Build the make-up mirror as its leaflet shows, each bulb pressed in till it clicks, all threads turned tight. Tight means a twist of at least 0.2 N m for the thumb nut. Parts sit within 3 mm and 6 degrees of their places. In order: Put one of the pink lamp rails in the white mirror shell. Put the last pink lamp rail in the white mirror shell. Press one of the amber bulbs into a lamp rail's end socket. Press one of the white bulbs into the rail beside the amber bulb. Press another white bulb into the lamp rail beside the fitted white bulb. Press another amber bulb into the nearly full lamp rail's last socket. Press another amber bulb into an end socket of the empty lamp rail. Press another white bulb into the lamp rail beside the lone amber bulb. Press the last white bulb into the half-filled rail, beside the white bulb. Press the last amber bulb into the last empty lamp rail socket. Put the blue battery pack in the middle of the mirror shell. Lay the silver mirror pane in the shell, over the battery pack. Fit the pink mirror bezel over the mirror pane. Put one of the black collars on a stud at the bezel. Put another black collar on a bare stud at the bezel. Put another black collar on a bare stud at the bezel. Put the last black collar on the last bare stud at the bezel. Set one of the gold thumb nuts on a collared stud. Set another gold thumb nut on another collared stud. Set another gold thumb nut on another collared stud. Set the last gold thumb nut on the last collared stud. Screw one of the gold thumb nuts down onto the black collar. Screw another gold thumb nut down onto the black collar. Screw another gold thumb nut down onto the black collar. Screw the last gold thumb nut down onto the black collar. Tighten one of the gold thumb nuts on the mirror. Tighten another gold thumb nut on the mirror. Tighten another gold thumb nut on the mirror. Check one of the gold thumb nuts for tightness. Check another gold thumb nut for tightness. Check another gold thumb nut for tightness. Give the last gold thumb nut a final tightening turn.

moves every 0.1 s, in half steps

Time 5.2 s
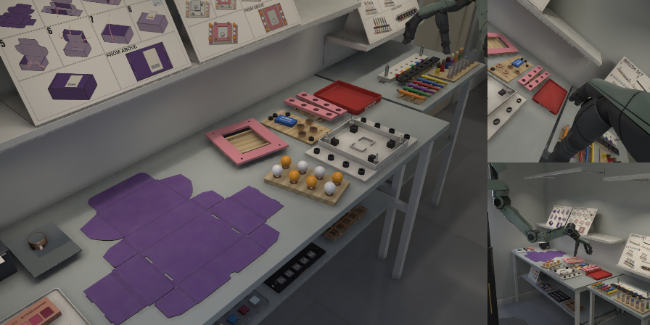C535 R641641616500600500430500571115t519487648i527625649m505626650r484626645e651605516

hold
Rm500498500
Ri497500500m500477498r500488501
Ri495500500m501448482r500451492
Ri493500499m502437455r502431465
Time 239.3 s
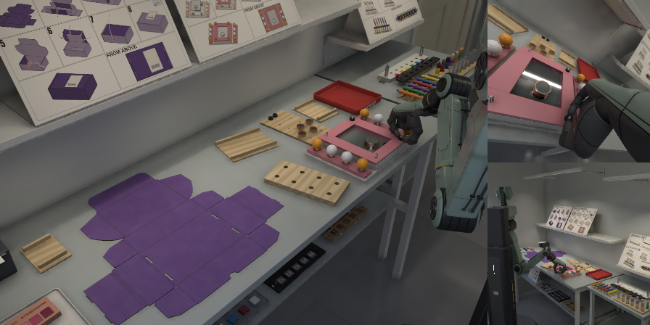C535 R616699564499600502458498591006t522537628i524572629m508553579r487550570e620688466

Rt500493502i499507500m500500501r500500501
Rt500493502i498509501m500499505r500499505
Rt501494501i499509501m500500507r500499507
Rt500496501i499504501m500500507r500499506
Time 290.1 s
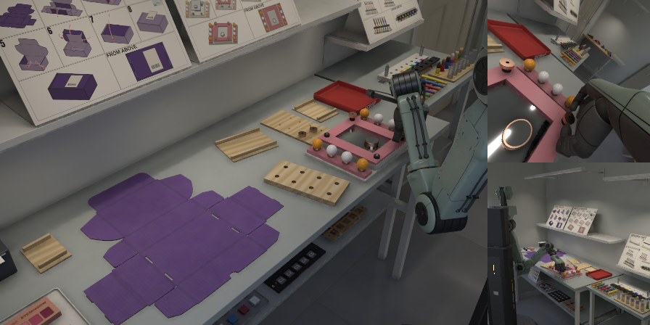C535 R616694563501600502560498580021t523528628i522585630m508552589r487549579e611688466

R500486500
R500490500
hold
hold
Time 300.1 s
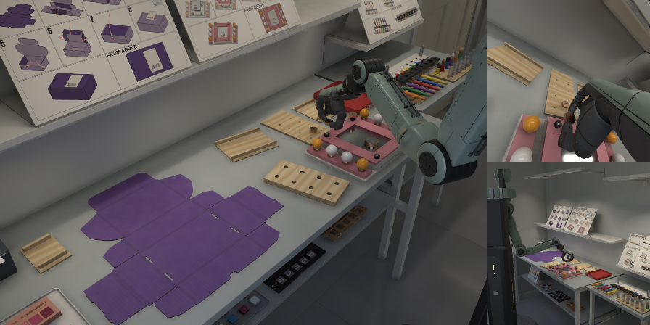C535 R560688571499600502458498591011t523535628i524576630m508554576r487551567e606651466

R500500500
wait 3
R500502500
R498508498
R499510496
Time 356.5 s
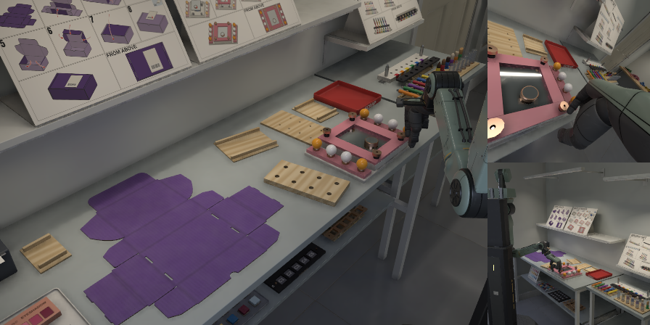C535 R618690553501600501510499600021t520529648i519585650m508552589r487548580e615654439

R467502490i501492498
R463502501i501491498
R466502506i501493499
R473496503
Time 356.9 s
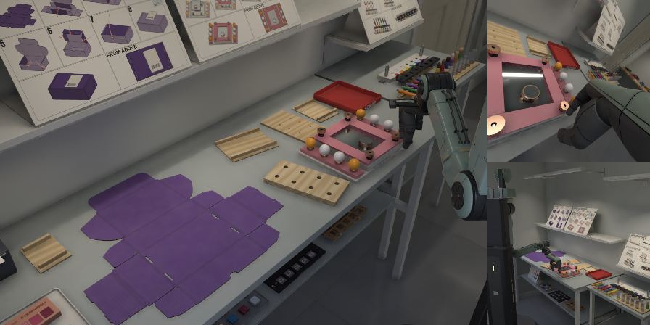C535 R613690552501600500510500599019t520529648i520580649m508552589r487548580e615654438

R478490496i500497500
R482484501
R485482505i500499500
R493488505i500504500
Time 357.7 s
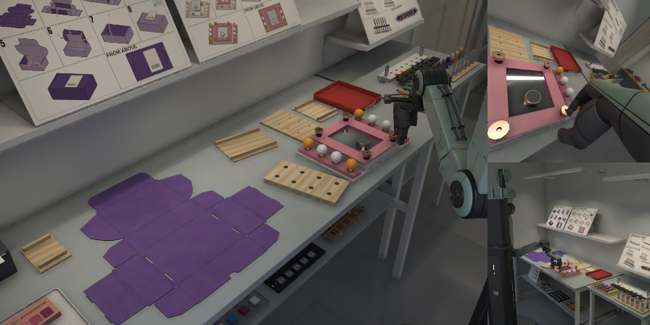C535 R610687552500600500509500600020t520529648i520583649m508552589r487548580e615654439

R488478522
R472484548
R458496569
R449500584
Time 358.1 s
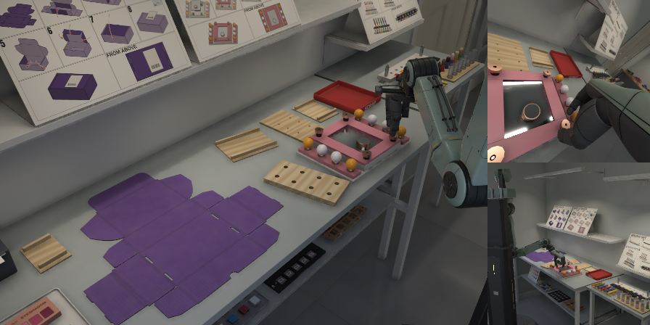C535 R604684562500600500509500600020t520529648i520583649m508552589r487548580e614654450

R446500587
R446498589
R446498587
R447502585
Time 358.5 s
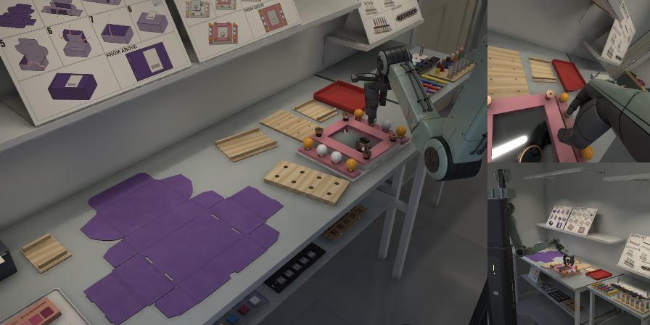C535 R592684581501600499509501600020t520529648i520583649m508552589r487548580e609650470

R452506578
R465512556
R479514533
R491510515
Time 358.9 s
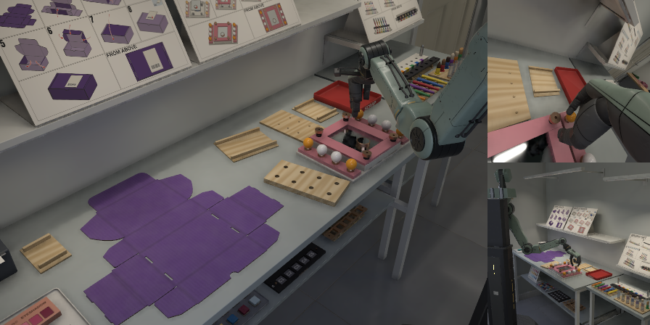C535 R583687594501600499509501600020t520529648i520583649m508552589r487548580e605645482

hold
hold
hold
hold
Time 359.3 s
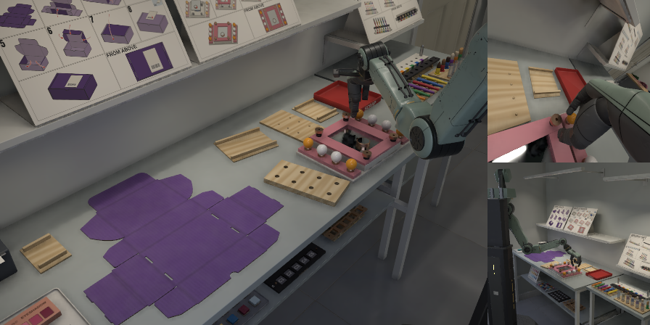C535 R583687595500600500509500600020t520529648i520583649m508552589r487548580e605645482

hold
hold
R492500500
R482500501
R476500499
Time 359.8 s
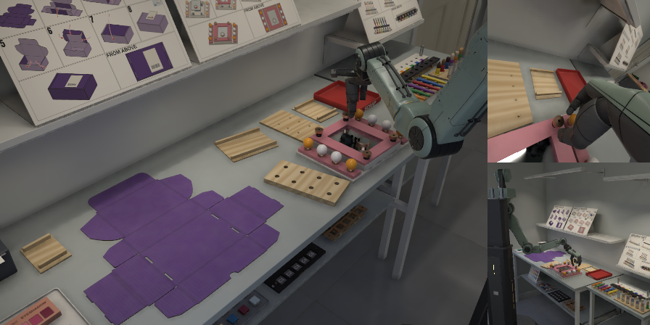C535 R581687595500600500509500600020t520529648i520583649m508552589r487548580e604645482

R476500497
R486500499
hold
R500500500
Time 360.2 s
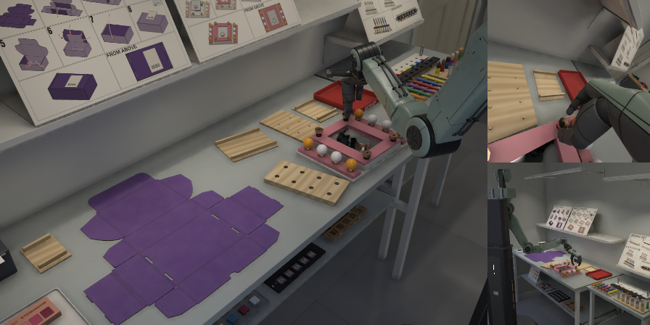C535 R578687594500600500509500600020t520529648i520583649m508552589r487548580e603645482

hold
hold
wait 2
R500504498
R501510496
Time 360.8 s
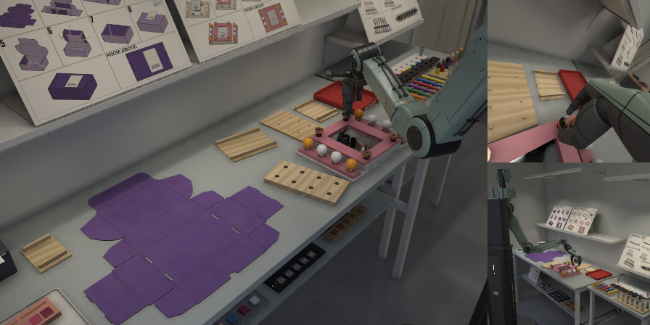C535 R578688594500600500509500600020t520529648i520583649m508552589r487548580e603645482

R501512494
R499510494
R498506489
R501502486
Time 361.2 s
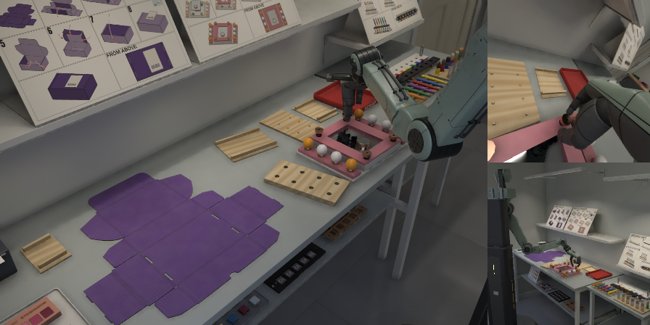C535 R578690592500600500509500600020t520529648i520584650m508552589r487548580e604646481

R509500487
R517500487i500498500
R518500483
R514502478i501495500
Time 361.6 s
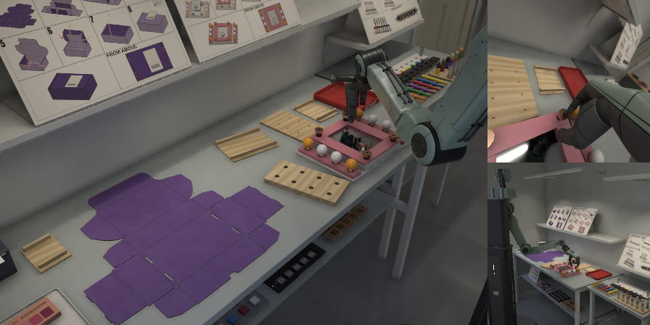C535 R581689590500600501509499600022t520529648i519587650m508552589r487548580e605647478

R509502475i501494500
R501502474i501493500
R491502474i501492499
R482504476i501492499
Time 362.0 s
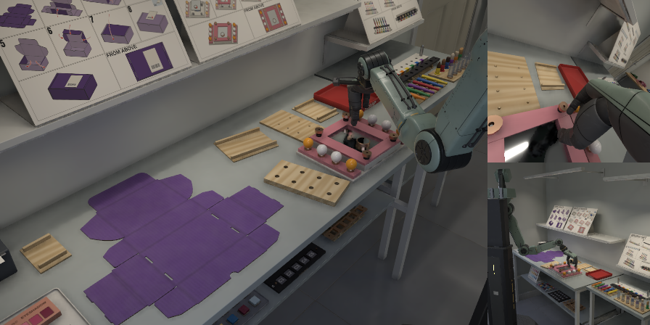C535 R581689585500600501509499600020t520529648i520583650m508552589r487548580e606649473

R474504485i501493499
R469502492
R467502502
R476502510i500503500
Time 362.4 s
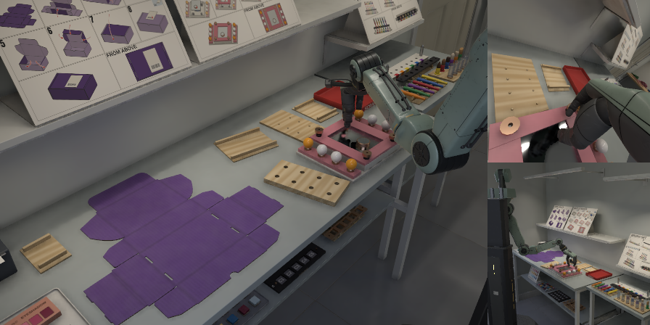C535 R575690584501600500509500600018t520529648i521579650m508552589r487548580e605649472

R483500515i500504500
R488498520i499505500
R495498526i499507501
R503498527i498508501
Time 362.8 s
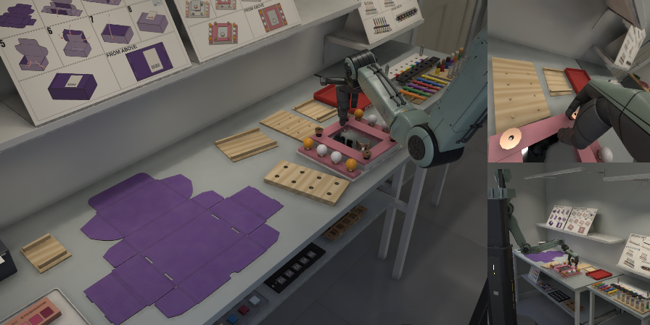C535 R573690588500600500508500600017t520529648i521578649m508552589r487548580e603647477

R512498525i498509502
R521500520i498510502
R526500513
R529502506i498506500
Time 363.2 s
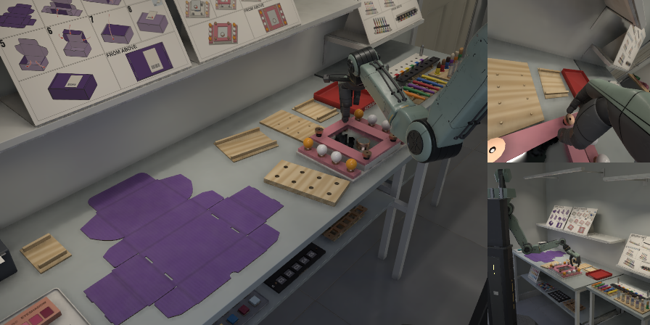C535 R576690591500600500508500600022t520529648i520588651m508552589r487548580e603646480

R527502497i499501500
R520500492i499499500
R517498485i501495499
R514500480i501494499
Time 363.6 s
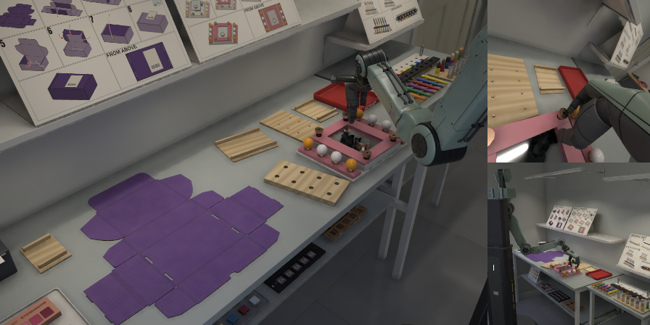C535 R581690589500600500509500600022t520529648i519588650m508552589r487548580e605647478

R507502477i501494499
R499502475i501493499
R490500476i501493499
R482500478i501492499
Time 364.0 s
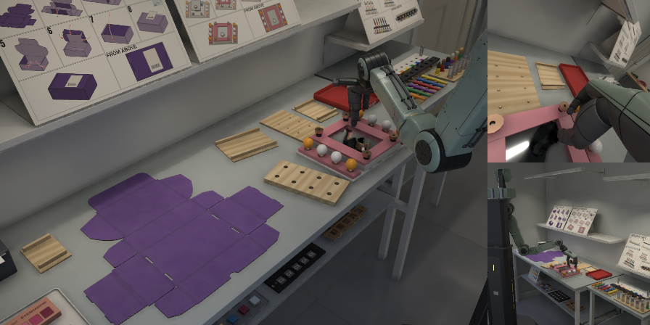C535 R581690584500600500509500600020t520529648i520583650m508552589r487548580e606649473

R476500487
R469500494500498502500
R467500502
R474500509i500502501
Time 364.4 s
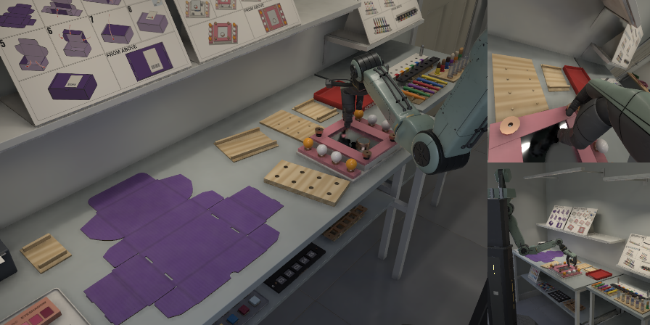C535 R575690583500600500509500600018t520529648i520579649m508552589r487548580e605649472

R480500517i500504501
R488498522i499504501
R497500524i499506501
R503500527i499507501
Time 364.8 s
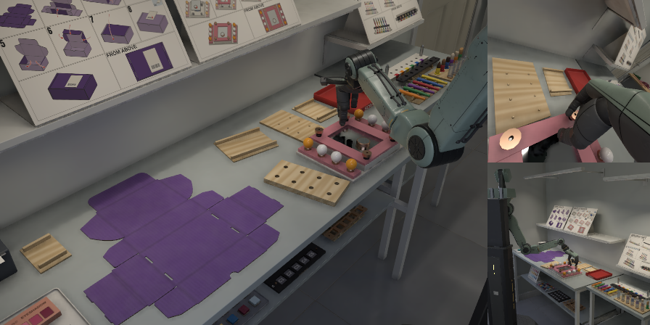C535 R573690588500600500508500600017t520529648i521578649m508552589r487548580e603647477

R512500525i498508501
R521500520i498509501
R526498513i498508501
R528500503i498504500
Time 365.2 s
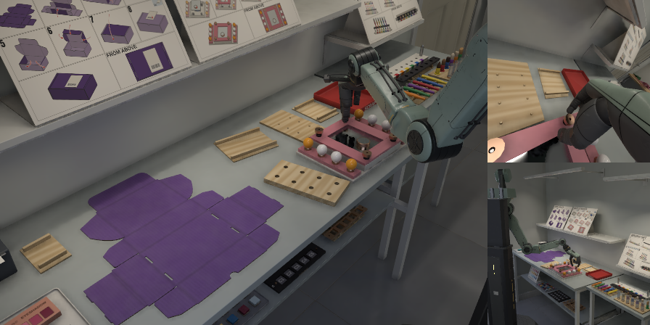C535 R577690592500600500508500600022t520529648i519588651m508552589r487548580e603646480

R525500497
R522500492i499498499
R517500487i500497499
R514502480i500496499
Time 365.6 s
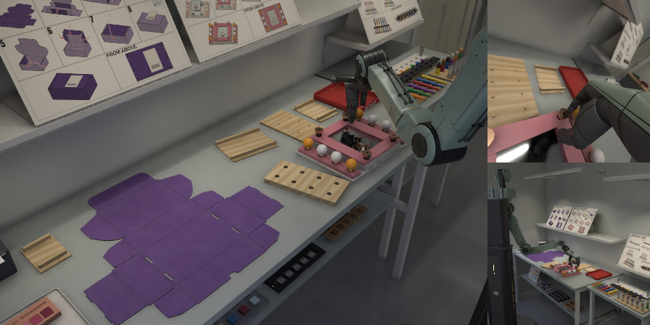C535 R581690590500600500508500600023t520529648i519588650m508552589r487548580e605647478

R507500477i500495500
R499500473i500494500
R490500476i500493500
R482502478i501491499
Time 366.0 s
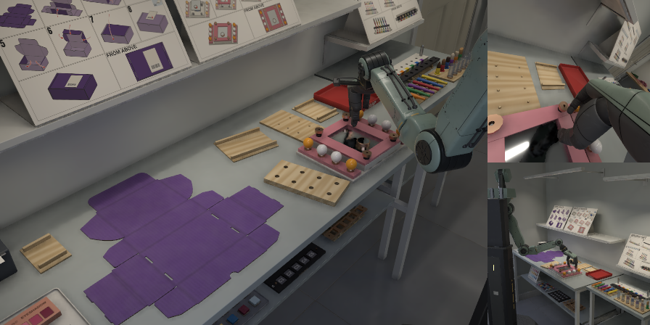C535 R582690585500600500509500600021t520529648i519586651m508552589r487548580e606649473

R474502485i501491499
R469502494
R465502503
R471502511i499502500
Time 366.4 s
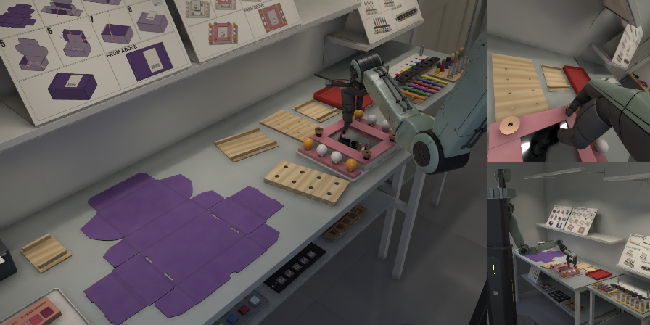C535 R575690584500600500509500600018t520529648i520579650m508552589r487548580e605649472

R481500515i499504500
R490498520
R497498524i499506501
R503498527i499508501
